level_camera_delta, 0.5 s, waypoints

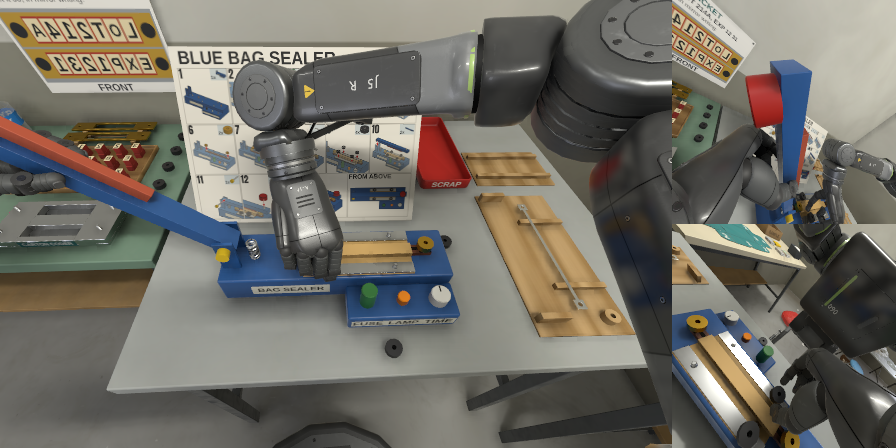R -15 359 226, 0 100 0, 35 0 -94, 17, tips 15 24 124, 16 70 125, 7 43 74, -10 40 66, -21 40 59. L -290 203 246, 98 17 4, 4 0 -100, 16, tips 15 -25 124, 15 -66 126, 6 -45 62, -10 -43 55, -22 -41 51. Base. Head -4 40. Camera 446, 1 77 64, 100 -2 0

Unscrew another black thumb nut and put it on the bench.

R501500500500640501501t500500500i500500500m500500500r500500500l500499501 L500500500500500500485t502485497i502516496m500500500r500500500l500500500 B500500500
